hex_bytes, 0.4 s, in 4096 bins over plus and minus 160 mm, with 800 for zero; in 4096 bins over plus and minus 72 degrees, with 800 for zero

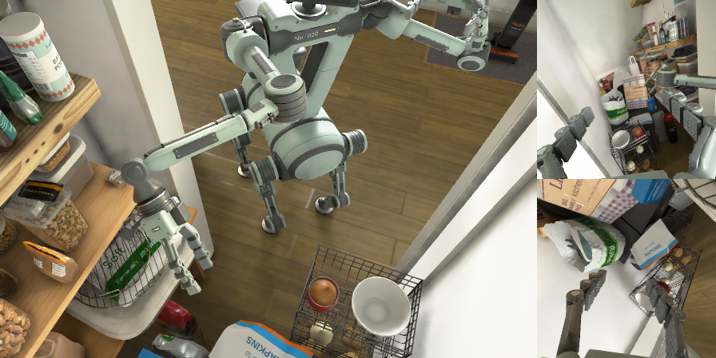R -138 761 295, 45 71 -54, 14 54 83, 74. L 359 475 739, -60 7 -80, -79 11 60, 116. Camera 1627, 1 82 57, 100 -1 0

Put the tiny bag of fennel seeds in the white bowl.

AAE7773FC73EB096F5824800800800800800800000
